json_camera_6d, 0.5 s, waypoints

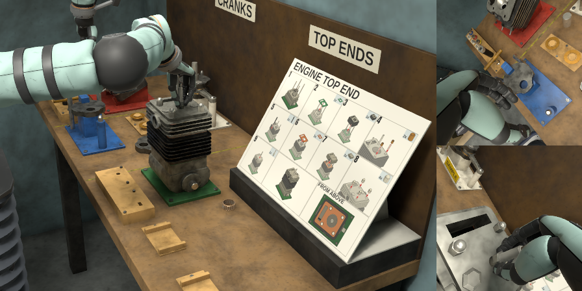R -86 -105 1276, -2 90 44, 68 -31 67, 7, tips 12 27 104, 21 49 106, 5 44 105. L -337 -235 1446, 17 98 6, 43 -2 -90, 32, tips 13 -16 105, 20 -61 105, 5 -62 105. Base. Camera 1477, 2 -90 -44
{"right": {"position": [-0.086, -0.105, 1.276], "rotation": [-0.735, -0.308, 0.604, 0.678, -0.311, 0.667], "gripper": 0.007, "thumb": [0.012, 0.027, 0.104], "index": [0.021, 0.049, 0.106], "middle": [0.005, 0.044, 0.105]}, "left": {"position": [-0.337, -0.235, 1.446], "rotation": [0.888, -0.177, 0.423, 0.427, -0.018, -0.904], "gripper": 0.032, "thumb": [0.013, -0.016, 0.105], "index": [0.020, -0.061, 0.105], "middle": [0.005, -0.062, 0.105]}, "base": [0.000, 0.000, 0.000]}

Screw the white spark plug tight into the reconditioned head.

{"right": {"position": [-0.087, -0.105, 1.276], "rotation": [-0.002, -0.433, 0.902, 1.000, 0.015, 0.009], "gripper": 0.000, "thumb": [0.015, 0.050, 0.095], "index": [0.018, 0.035, 0.100], "middle": [0.004, 0.036, 0.100]}, "left": {"position": [-0.337, -0.236, 1.446], "rotation": [0.888, -0.178, 0.423, 0.427, -0.018, -0.904], "gripper": 0.033, "thumb": [0.012, -0.016, 0.105], "index": [0.020, -0.061, 0.106], "middle": [0.005, -0.062, 0.105]}, "base": [0.000, 0.000, 0.000]}
